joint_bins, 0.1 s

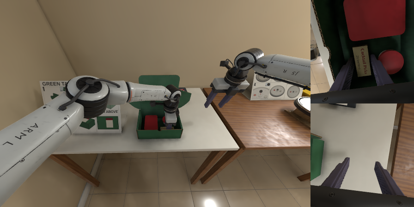R joints 103 45 -102 81 -87 78 -149, 592 -289 163, 22 2 -98, 7 -100 0, 67. L joints 92 -8 -117 53 -72 70 -29, 525 -48 18, 0 0 -100, 100 7 0, 44. Torso joints 390. Base. Head 3 40. Camera 155 4 528, 76 4 -64, 5 -100 0

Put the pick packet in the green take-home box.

128 128 128 128 128 128 128 133 128 128 128 128 128 128 128 99 128 128 128 128 128 128
